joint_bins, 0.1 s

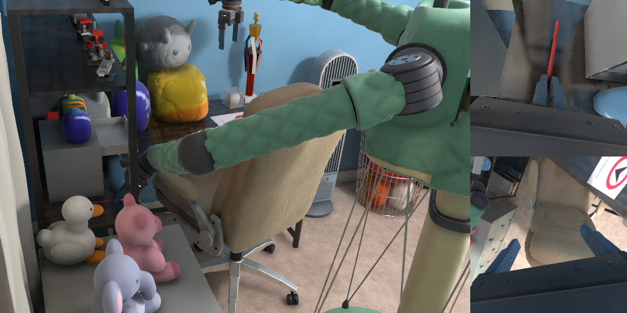R joints 92 46 -82 109 94 -99 63, 744 -181 538, 0 0 -100, 0 -100 0, 110. L joints 66 28 -102 71 29 -69 110, 952 248 42, 52 44 -74, 64 -77 0, 7. Torso joints 827. Camera 50 1486 1074, 31 -82 -49, -92 -39 7

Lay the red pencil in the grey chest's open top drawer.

128 128 128 128 128 128 128 255 129 129 128 130 129 127 128 1 129
